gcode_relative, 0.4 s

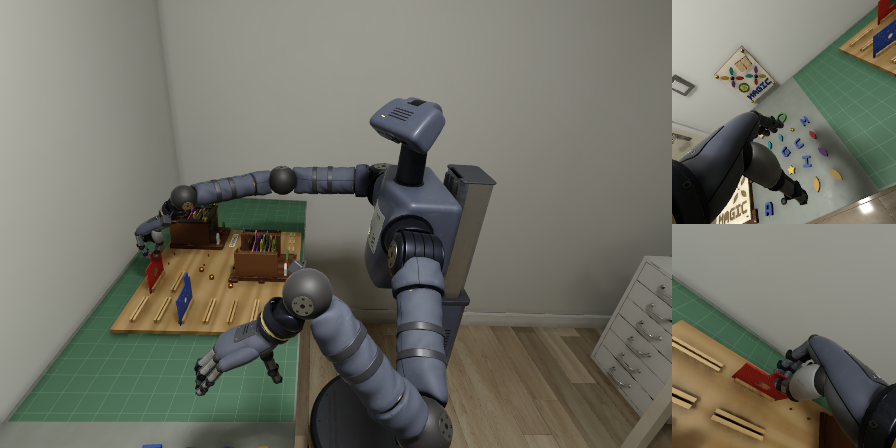R 783 -94 127, 5 0 -100, 100 0 5, 0, tips 15 38 125, 24 53 126, 6 53 126, -10 40 66, -21 39 59. L 407 455 246, 0 0 -100, -100 0 0, 96, tips 15 12 123, 21 -106 124, 4 -106 125, -13 -107 122, -28 -104 102. Base. Camera 306 902 784, -7 -88 -46, -100 4 7

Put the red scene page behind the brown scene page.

T1 G91 G1 X0.1 Y0.2 Z5.8 A0.0 B0.0 C0.0 S0.3
T1 M100 (thumb) 2.0 13.5 -6.6
T1 M100 (index) -2.0 -6.0 -3.0
T1 M100 (middle) 0.1 -3.9 -3.7
T1 M100 (ring) 0.1 -0.1 -3.6
T1 M100 (little) 1.1 -0.2 -3.3
